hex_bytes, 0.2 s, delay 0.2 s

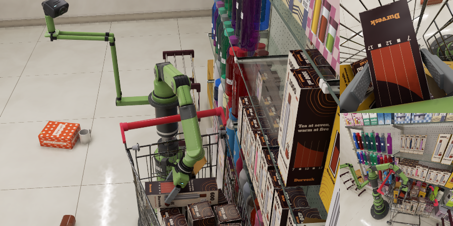R -62 1272 1277, -50 87 -3, -6 0 100, 92. Camera 1523, -2 57 82, 100 4 0

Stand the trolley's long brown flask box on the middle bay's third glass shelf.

7FC7FE804800800800549
